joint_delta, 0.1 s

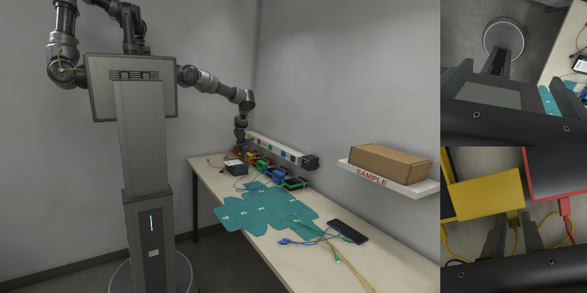R joints -11 73 -33 72 -39 -20 164, 229 -738 44, 0 -29 -96, -100 1 -1, 24. L joints 162 -3 -103 112 -31 57 -130, 260 -58 639, 0 0 -100, 0 -100 0, 110. Torso joints 912. Base. Camera -1071 98 653, 85 -41 -32, -43 -90 3

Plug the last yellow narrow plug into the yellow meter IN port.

R472531507559500489535506 L500501500501500499500500 B500500500
